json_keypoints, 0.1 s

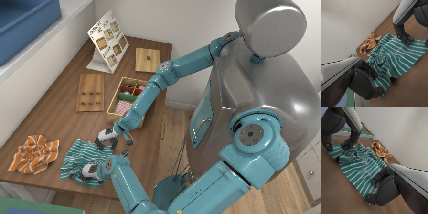R 491 18 16, 0 0 -100, 99 17 0, 30, tips 15 24 125, 21 69 126, 4 69 125. L 492 182 17, 0 0 -100, -100 5 0, 30, tips 15 -24 124, 21 -69 125, 4 -69 125. Base. Camera 286 539 853, -1 -72 -70, -98 -13 14
{"right": {"points": [491.5, 17.9, 135.9, 466.7, 13.8, 15.9, 516.1, 22.3, 15.9], "thumb": [14.8, 24.2, 124.6], "index": [20.9, 69.3, 125.7], "middle": [4.2, 69.4, 124.9]}, "left": {"points": [492.0, 181.9, 137.0, 467.2, 183.5, 17.0, 517.0, 180.8, 17.0], "thumb": [15.1, -24.1, 123.9], "index": [20.8, -69.0, 125.3], "middle": [4.1, -68.9, 125.3]}, "base": [0.0, 0.0, 0.000]}

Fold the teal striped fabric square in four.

{"right": {"points": [491.5, 17.9, 132.9, 466.5, 13.8, 12.9, 516.3, 22.4, 12.9], "thumb": [15.0, 24.7, 124.6], "index": [20.9, 69.5, 125.6]}, "left": {"points": [492.0, 181.9, 134.0, 467.3, 183.5, 14.0, 516.9, 180.9, 14.0], "thumb": [15.2, -24.0, 123.9], "index": [20.8, -69.1, 125.2], "middle": [4.1, -69.1, 125.3]}, "base": [0.0, -0.2, 0.000]}
